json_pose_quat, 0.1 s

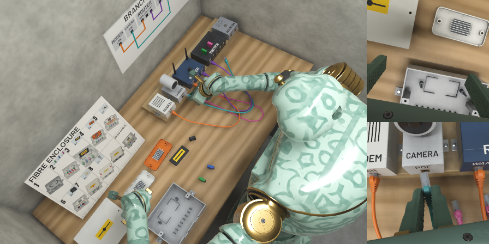R 550 -133 88, 59 10 -80, 17 -99 0, 12. L 417 385 157, 27 0 -96, 0 -100 0, 110. Base. Camera 40 399 1303, 34 -30 -89, -81 -58 -11
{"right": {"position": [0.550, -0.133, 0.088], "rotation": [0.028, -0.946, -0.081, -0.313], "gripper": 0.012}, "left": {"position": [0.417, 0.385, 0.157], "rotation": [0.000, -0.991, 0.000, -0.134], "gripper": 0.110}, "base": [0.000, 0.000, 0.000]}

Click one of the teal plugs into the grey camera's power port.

{"right": {"position": [0.553, -0.128, 0.065], "rotation": [0.029, -0.946, -0.084, -0.313], "gripper": 0.000}}
